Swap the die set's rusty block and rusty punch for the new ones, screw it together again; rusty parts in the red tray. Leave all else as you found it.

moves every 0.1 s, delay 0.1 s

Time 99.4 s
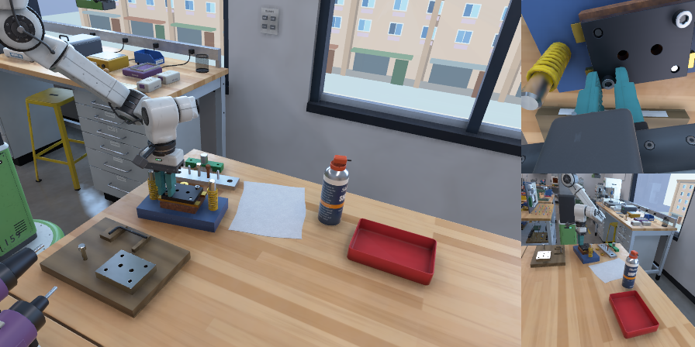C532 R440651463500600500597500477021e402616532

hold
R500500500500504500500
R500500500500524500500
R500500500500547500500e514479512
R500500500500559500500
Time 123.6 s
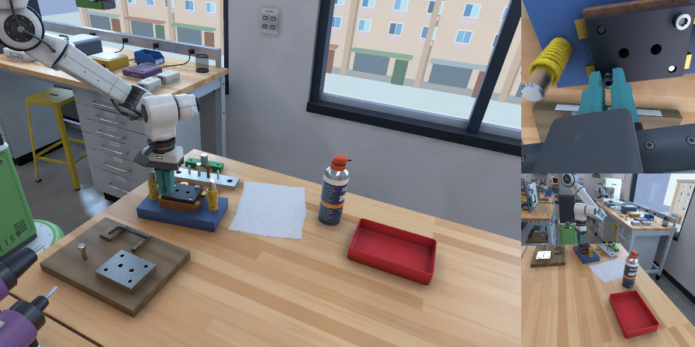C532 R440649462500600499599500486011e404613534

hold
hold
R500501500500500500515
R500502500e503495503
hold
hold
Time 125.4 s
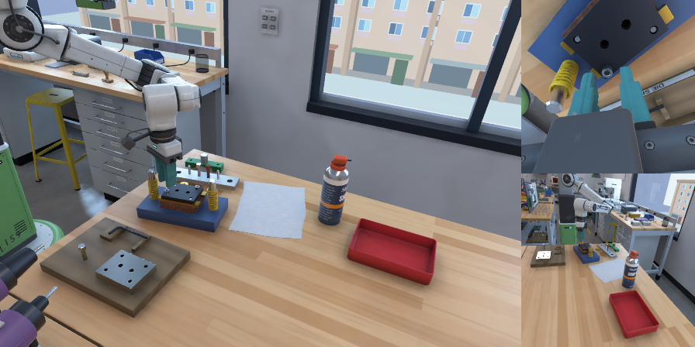C532 R442642463500600500562500421026e417592541

R510499504500559500500e508478505
R511500505500558500500e507480504
R511499505500558500500e507481503
R510499504500557500500e505486502
R510500504500555500500e503491501
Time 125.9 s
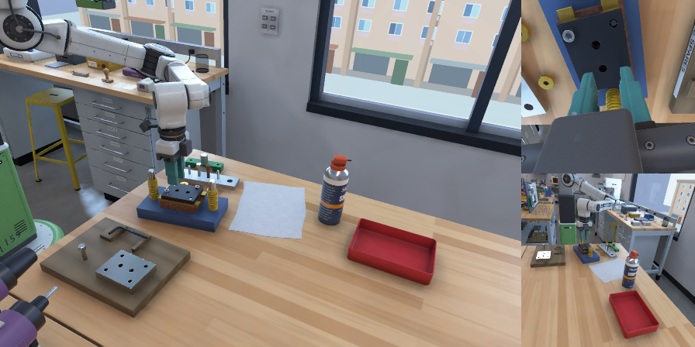C532 R448642465500600500462500407026e421581543

R510501504499556500500e503490500
R510501505500557500500e504487501
R510500505500558500500e504486501
R510501504500559500500e504487500
R511501504499559500500e504487500
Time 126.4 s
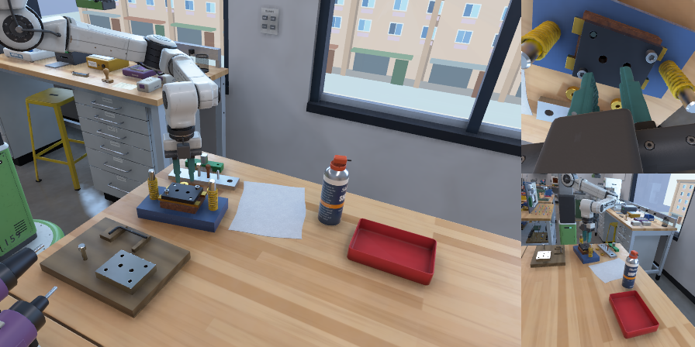C532 R453642468500600500401500484026e423575544

R511502505499559499500e503489500
R510502505500559499500e503489500
R510502504500557499500e503491499
R508502503500547500500e502494499
R506501503500534500500e502496498
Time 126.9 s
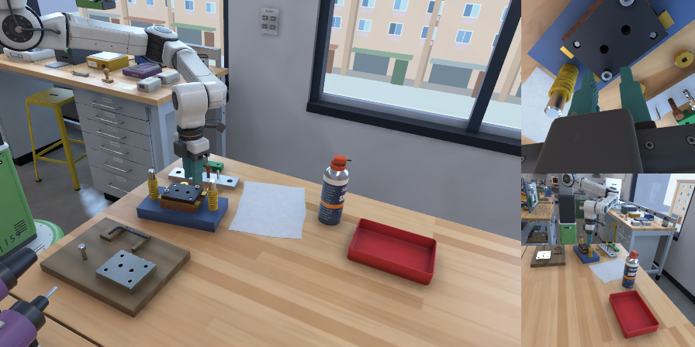C532 R458643470500600500430500571026e425569543

R503500501500519500500
R501500500500508500500
hold
hold
hold
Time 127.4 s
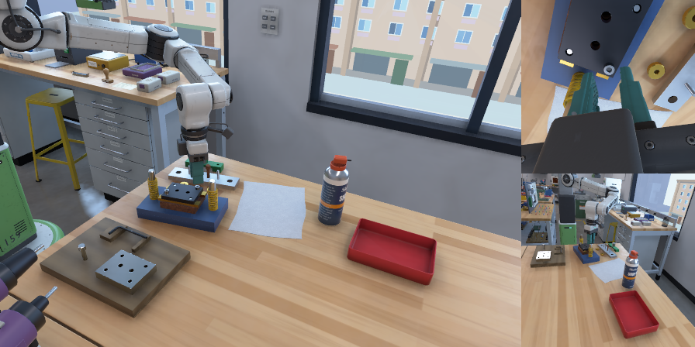C532 R460644470500600500466500594026e426568543

hold
R500502500500509500500
R500505500500521500500
R500509500500533500500
R500511500499542500500e501500498
R500512500499545500500e501498499
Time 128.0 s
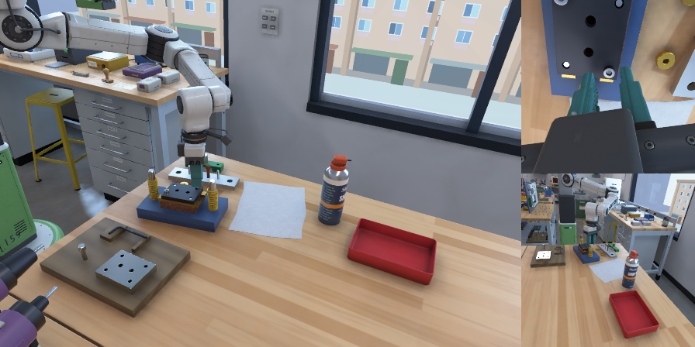C532 R460646470500600500500500600026e426568543

R500511501500543499500
R499508500500534499500
R499506500500523500474
R500503500500511500500
hold
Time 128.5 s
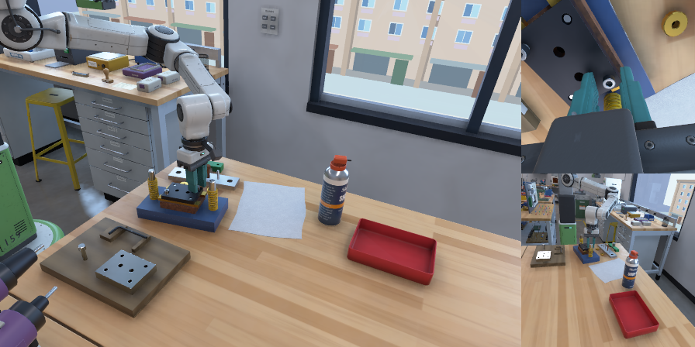C532 R460651470500600500557500582026e426568542

hold
R500499500500500500500
hold
hold
hold
R500499500500475500500
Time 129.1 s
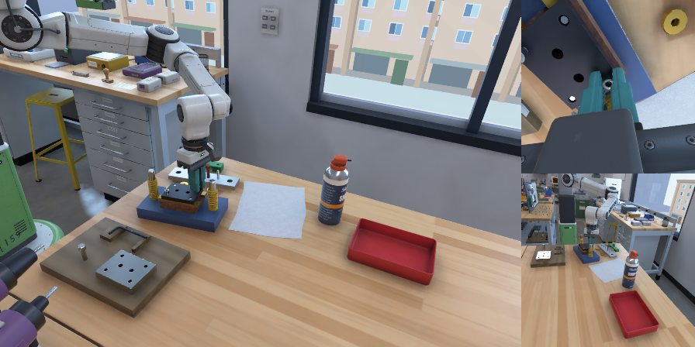C532 R460651470500600500558500582011e426569542

R500499500500450500500e498506501
R500499500500439500500
R500499500500439500500e497508501
R500499500500438500500
R500499500500438501500e497509501
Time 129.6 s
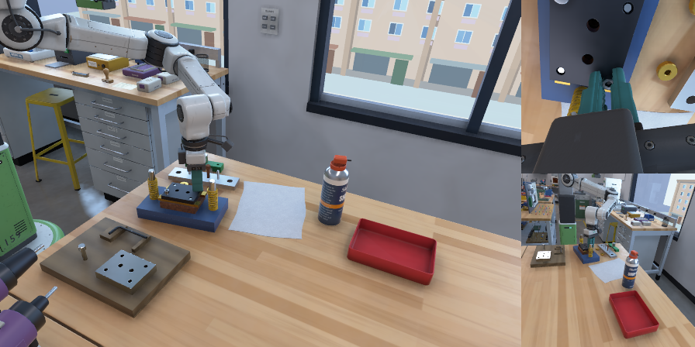C532 R460651471500600500472500596011e425572542

R500499500500438501500
R500499500500438500500
R500499499500437500500e496511500
R500499499500437500500
R500499499500438500500
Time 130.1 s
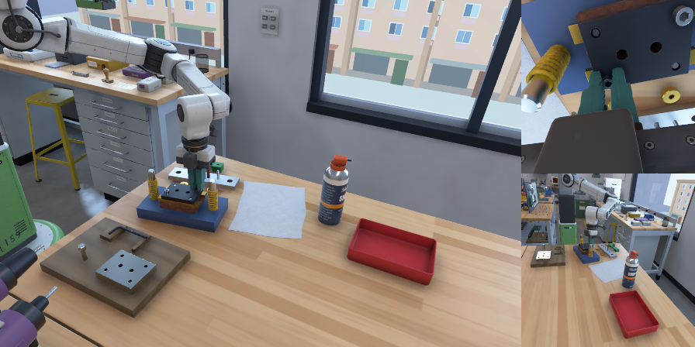C532 R460651471500600500401500516011e423578543

R500499499500438500500e496512499
R500499499500438500500
R500499500500438500500
R500499500500438500500e494515498
R500499500500438500500
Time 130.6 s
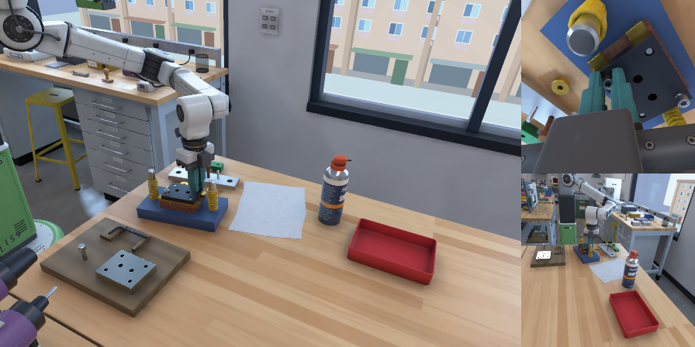C532 R460651471500600500442500419011e420585542

R500499499500438500500e494515497
R500499499500438501500
R500499500500438501500e493517495
R500499500500438500500
R500499500500438500500e492517495
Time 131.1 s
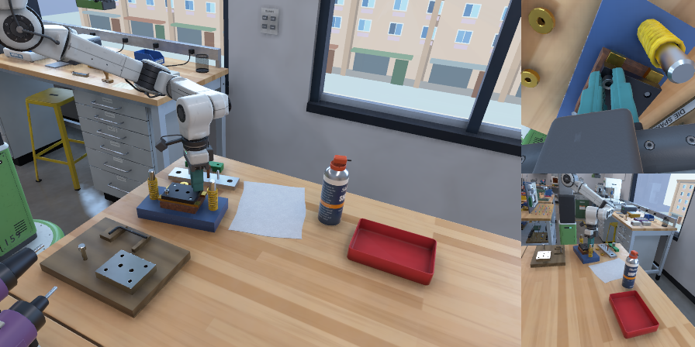C532 R460651470500600500548500412011e417594541

R500499500500438500500
R500499500500438500500
R500499500500442500510e492517491
R500499500500462500507
R500499500500485500500
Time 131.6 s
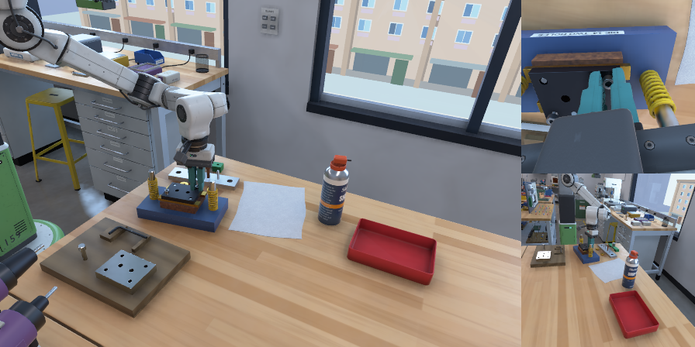C532 R460651470500600500600500492011e412603537

hold
R500500500500504500500
R500500500500525500500
R500500500500547500500e508484508
R499500500500558500500
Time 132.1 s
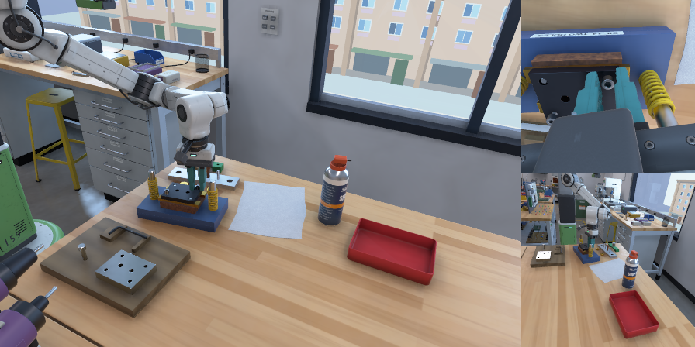C532 R460651470500600500598500482018e412603537

R499499500500560500500
R500499500499561500500e509480507
R500499500499561500500
R500500500500561500500
R499500499500561500500e508482504
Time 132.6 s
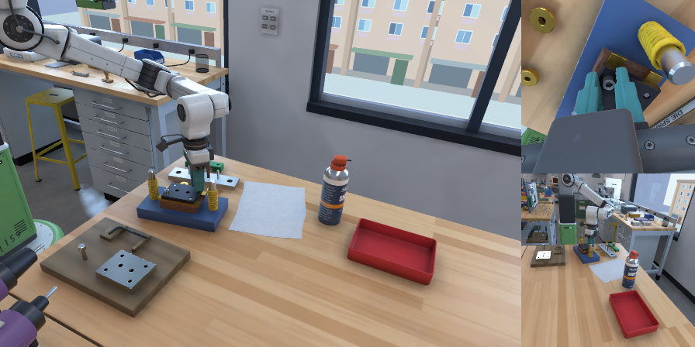C532 R460651471500600500530500405018e417593541

R500500500500561500500
R500499500500561500500
R500499500499561500500e506484503
R500499500499561500500
R500500501500561499500e506484502
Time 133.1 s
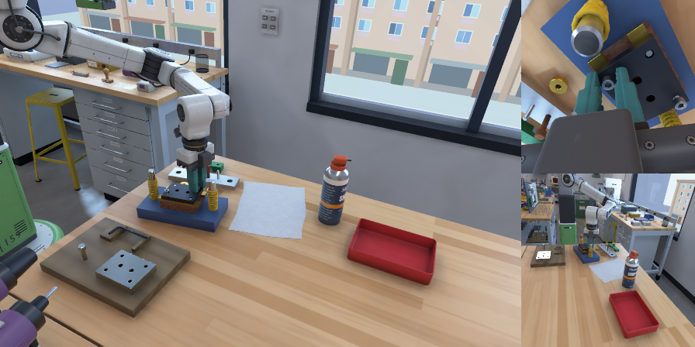C532 R460651470500600500428500430018e420585542

R499500500500561499500
R500499500500560500500
R500499500500560500500e505487499
R500500500500561500500
R500500500500561500500e504487500
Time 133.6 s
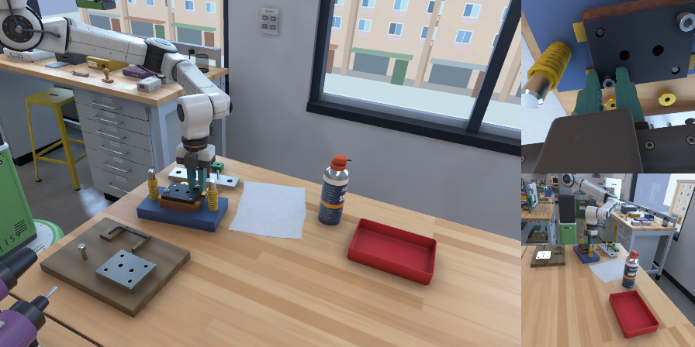C532 R460651471500600500405500532018e423578543

R500500500499561500500
R500499499499561500500
R499499500500561500500e504489499
R499499500500561499488
R500500500500561499500e503489500
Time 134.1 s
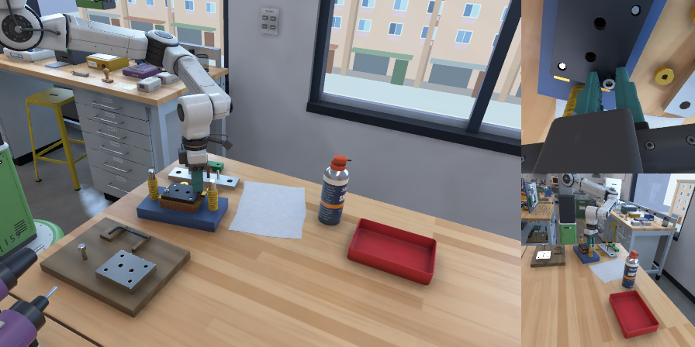C532 R460651470500600500485500599018e425572542

R500500500500557500500
R500499500500536500500
R500499500500514500500
hold
R500499500
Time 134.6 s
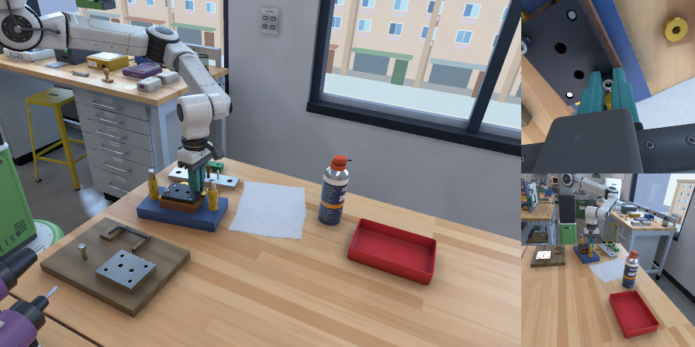C532 R460651470500600500549500587012e426569542

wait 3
R500499500500475500500
R500499500500450500500e498505501
R500499500500439500500
R500499500500438500500e497507502
R500499500500438500500
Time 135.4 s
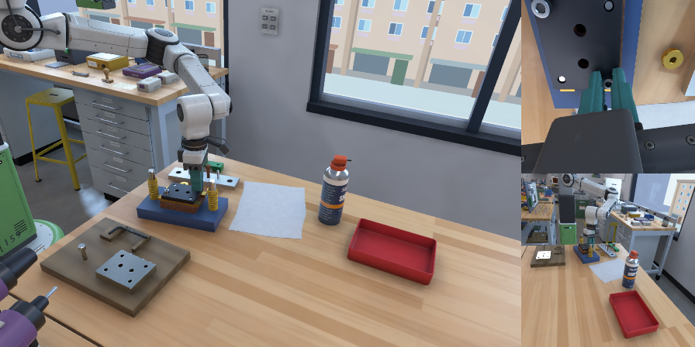C532 R460651471500600500494500600011e425571542

R500499500500438500500
R500499500500438500500e497510500
R500499499500438500500
R500499499500438500500e496510501
R500499499500438500500
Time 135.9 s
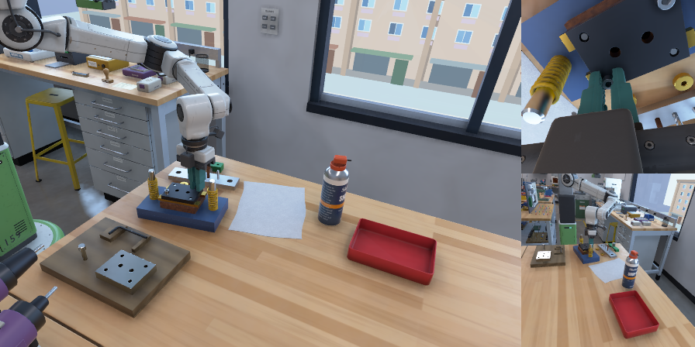C532 R460651471500600500408500538011e423576543

R500499500500438500500e495512500
R500499500499438500500
R500499500499438500500e495513499
R500499499500438500500
R500499499500437501500
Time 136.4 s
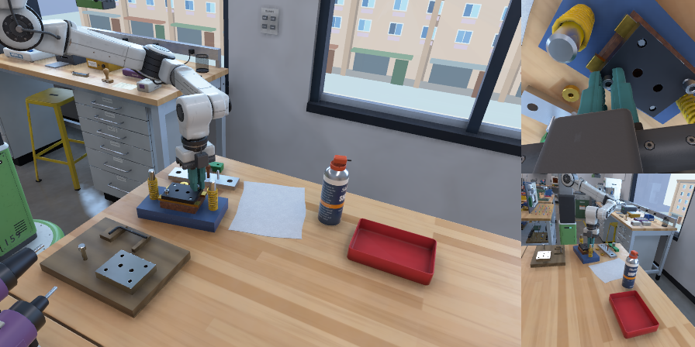C532 R460651471501600500425500434011e421583543

R500499499500437500500e494516498
R500499500500438500500
R500499500500438500500
R500499500500438500500e492517496
R500499500500438500500
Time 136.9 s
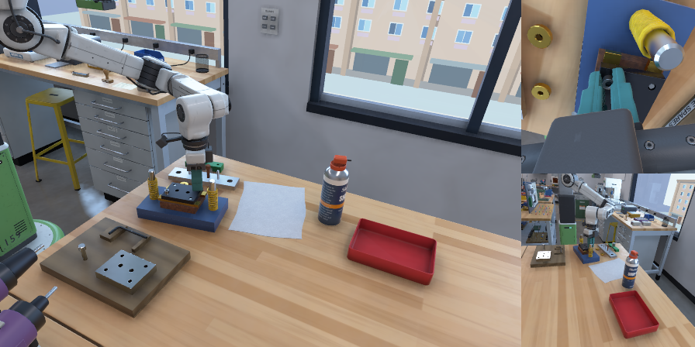C532 R460651470500600500527500404011e417592541

R500499500500438500500e492517494
R500499500500438500500
R500499500500438500500e491518492
R500499500500442500510
R500499500500463500507
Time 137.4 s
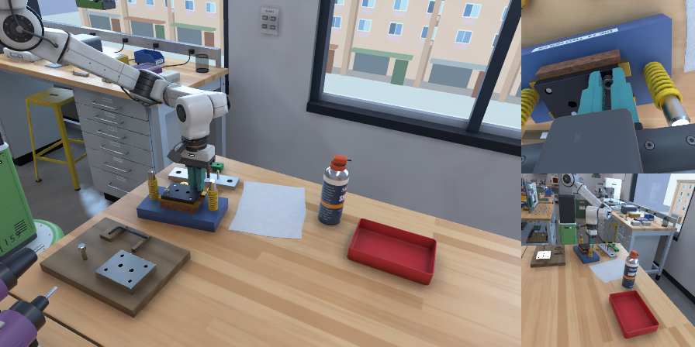C532 R460651470500600500598500483011e413602538

R500499500500485500500
hold
hold
hold
R499500500500505500500
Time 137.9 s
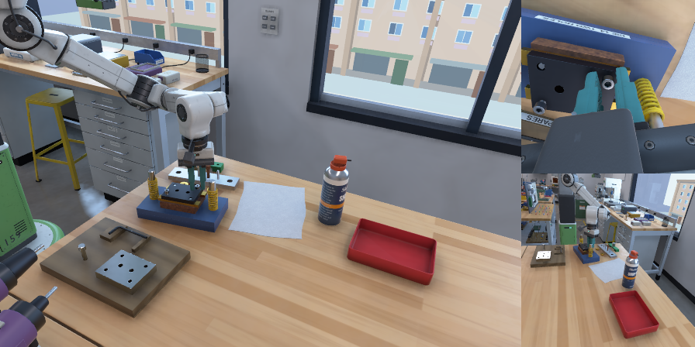C532 R460650471500600500599500516018e411605536

R500500500500525500500e505490506
R500500500500548500500
R500499500500559500500e510480510
R499499500499562500500
R500499500499562500500e509480508
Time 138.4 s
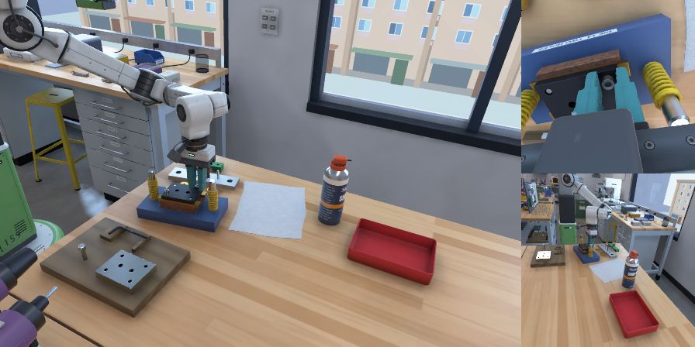C532 R460651470500600500592500461018e414599539

R500500500500562500500
R500500500500562500500e509479505
R499499499500562500500
R500499500500562500500
R500500499500562500500e506484503
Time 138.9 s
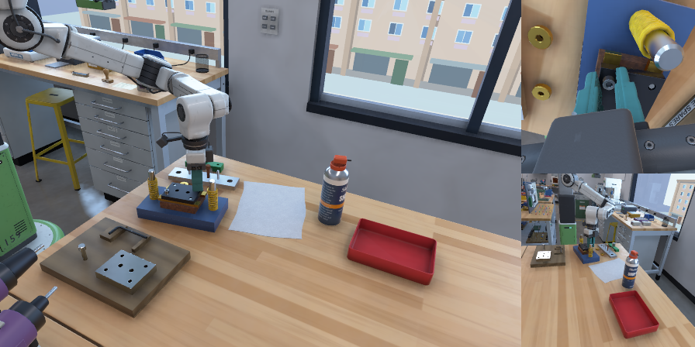C532 R460651471500600500505500400018e418589542

R500500500499562500500
R500499500499562500500
R500499500500562500500e506484502
R500499500500562499500
R500500500500562499500
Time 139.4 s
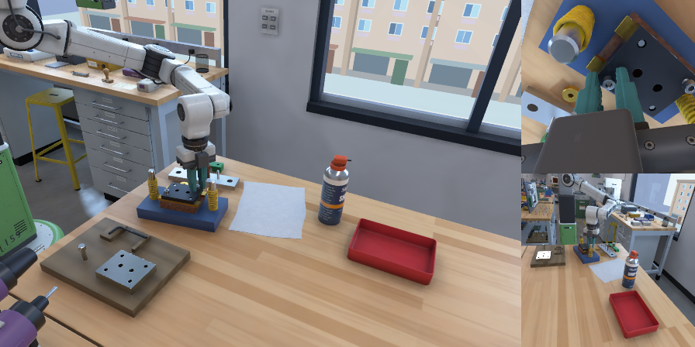C532 R460651470500600500412500452018e422581542

R499500500500562500500e505486500
R499500500500563500500
R500499500500563500500
R500499500500562500500e504488500
R500499500499562500500
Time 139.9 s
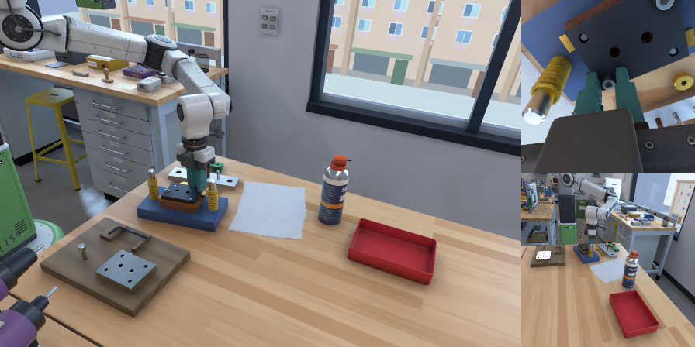C532 R460651470500600500419500559018e424575542

R500500500499562500500
R500500500500562500488e503490499
R500500500500562499500
R500499500500558499500
R499500500500537500500e501494501
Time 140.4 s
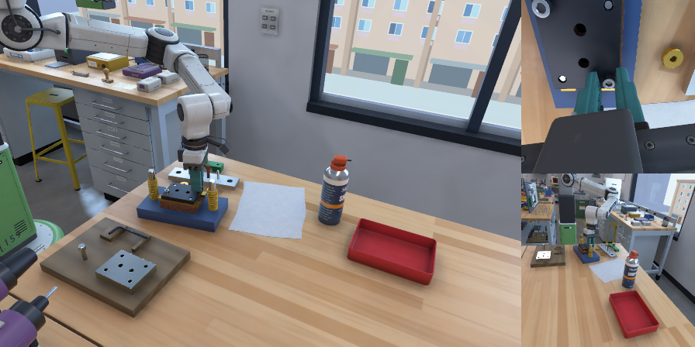C532 R460651470500600500517500599017e426570542

R499500500500515500500
hold
hold
hold
hold
R500499500500475501500
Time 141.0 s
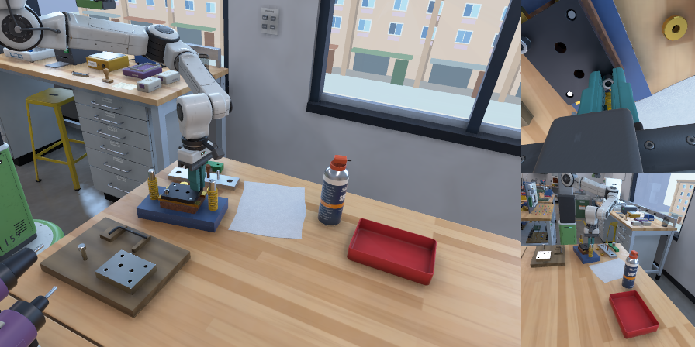C532 R460651470501600500549500587012e426568542

R500499500500450501500e498506501
R500499500500438500500
R499499500500438500500
R499499500500438500500e497509501
R499499500500438500500
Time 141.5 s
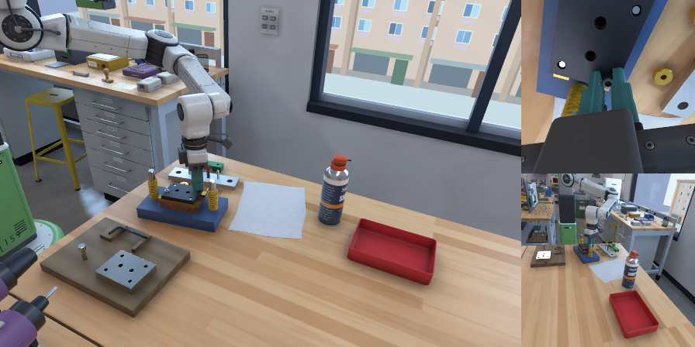C532 R460651471500600500462500592012e425572542

R500499499500438501500e497510500
R500499499500438501500
R500499499500438500500e496510501
R500499499500437500500
R500499499500437500500
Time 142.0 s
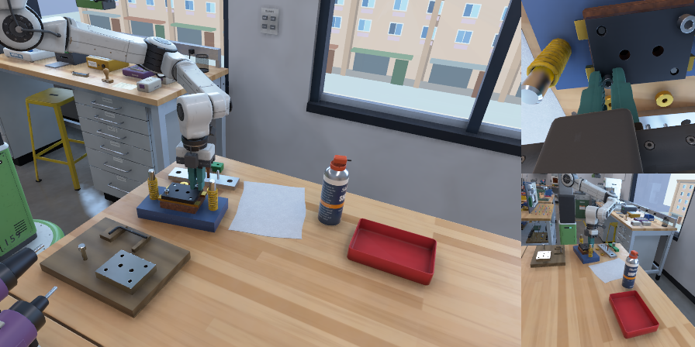C532 R460651471500600500400500506012e423577543

R500499499500438500500e496513499
R500499499500438500500
R500499499500438500500e495513499
R500499499500438500500
R501499499500438500500e494515498
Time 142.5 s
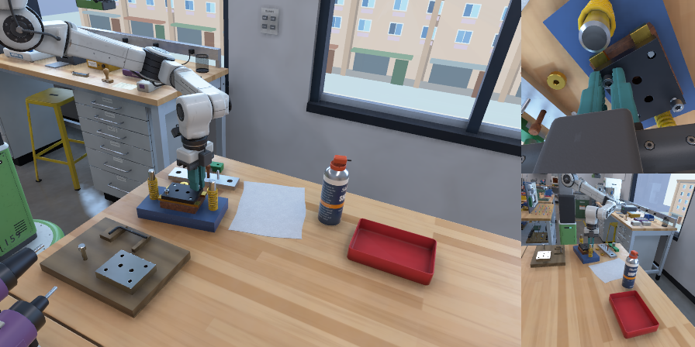C532 R460650471500600500451500413012e420584543

R501499500500438500500
R501499500500438500500e493516497
R501499500500438500500
R501499500500438500500e492517495
R501499500500437500500
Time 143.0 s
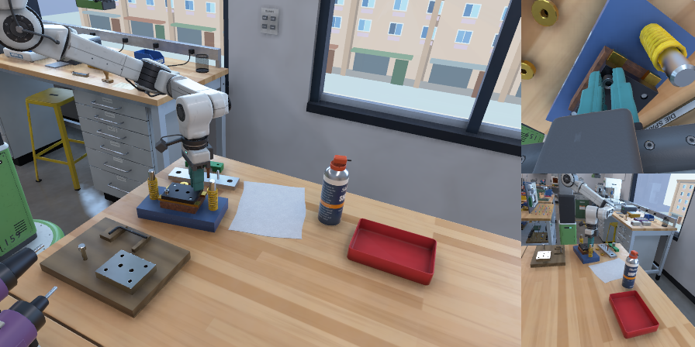C532 R460650470500600500557500418012e417593541

R500499500500437500500e492518493
R500499500500438500500
R500499500500442500510
R500499500500463500507e495511495
R500499500500485500500
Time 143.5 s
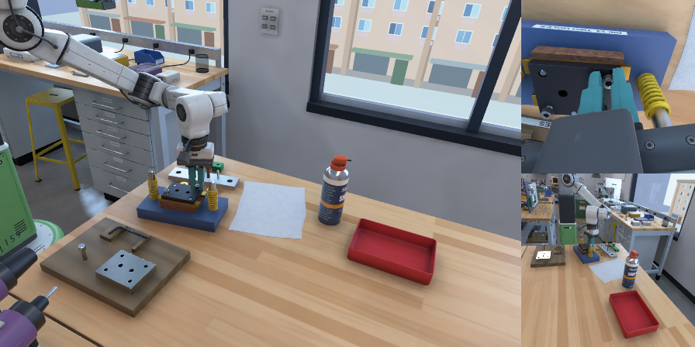C532 R460650470500600500599500510012e412603537

hold
R500500500
hold
R499500500500505500500
R499500500500525500500
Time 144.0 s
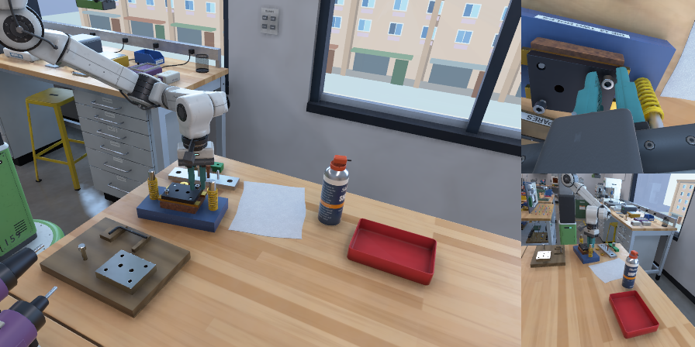C532 R460650470500600500599500516019e412604537

R500499500500548500500e507484507
R500500500500560500500
R500500500500562500500e510478509
R500500500500562500500
R500499500500562500500
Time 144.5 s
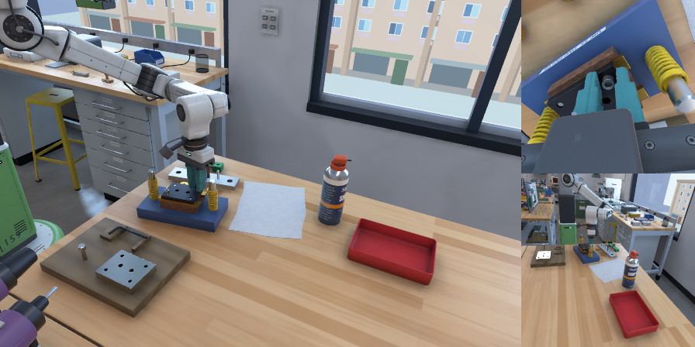C532 R460651470500600500574500432019e415596540

R499499500499562500500e507482505
R500499500499562500500
R500499500500562500500
R499500499500562500500e507483503
R500500500500562500500
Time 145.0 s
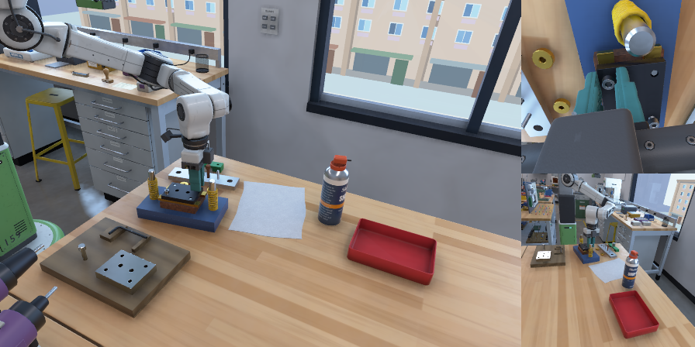C532 R460650470500600500471500404019e419587542

R500499501500562500500
R500499500499562500500e505485502
R500500500499562499500
R500500500500562499500
R499500500500562500500e505486500
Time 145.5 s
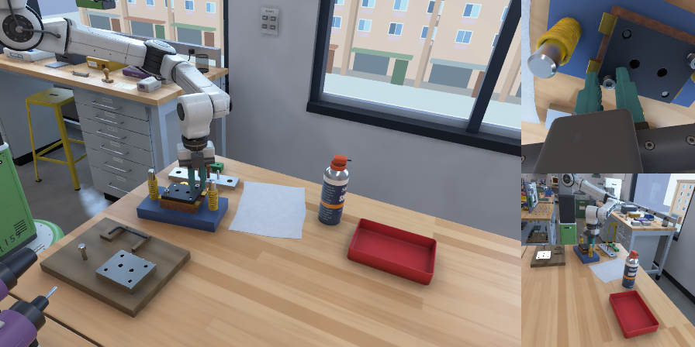C532 R460650470500600500401500484019e422579543

R500499500500562500500
R500499500500562500500
R500499500500562500500e504489499
R500500500499562500500
R500500500499562500500e503489500
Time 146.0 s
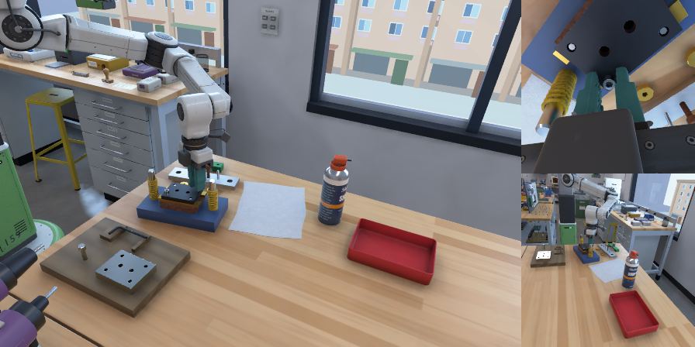C532 R460650470500600500442500582019e425573542

R500500500500562499488
R500499500500562499500
R499499500500558500500e502492500
R500500500500538500500
hold
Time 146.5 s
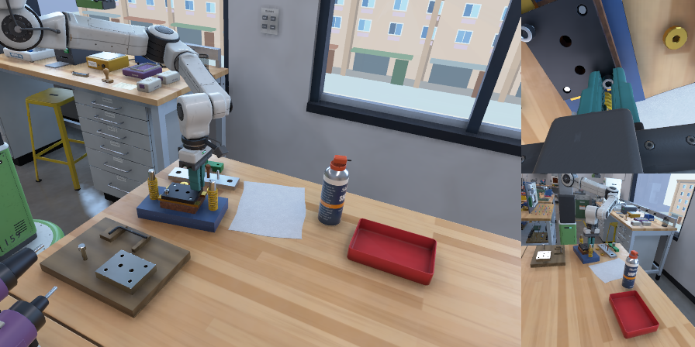C532 R460650470500600500543500590012e426568542

hold
hold
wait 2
R500500500500475500500
R500499500500450500500e498505502
R500499500500439500500
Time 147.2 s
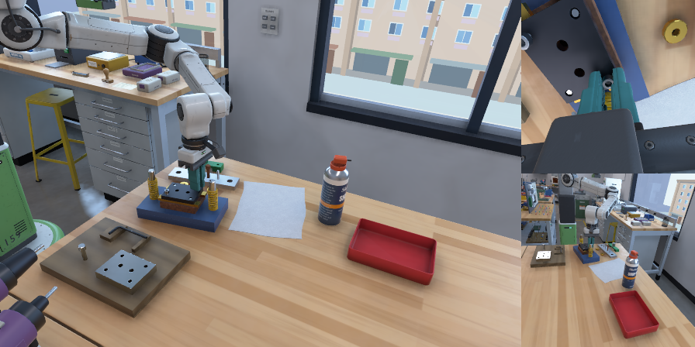C532 R460650470500600500537500593012e426569542

R500499500500439500500
R500499500500438500500e497508501
R500499500500438500500
R500499500500438500500
R500499499500438500500e497510500
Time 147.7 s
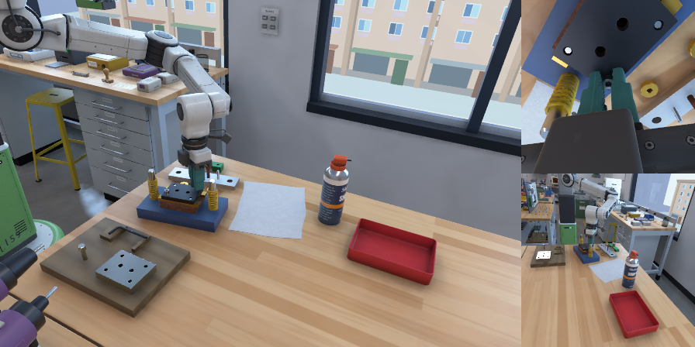C532 R460650471500600500433500575012e424573543

R500499499500438501500
R500499499500437501500e496511500
R500499500500437500500
R500499500500438500500e495513500
R500499500500438500500
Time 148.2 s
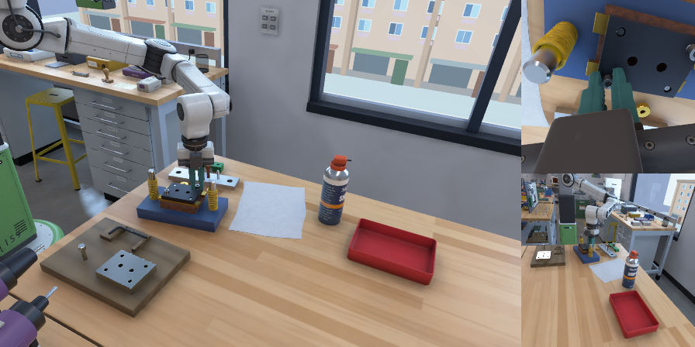C532 R460650471500600500404500472012e422579543

R500499499500438500500e495513499
R500499499500438500500
R500499500500438500500e495514498
R500499500500438500500
R500499500500438500500e494516496
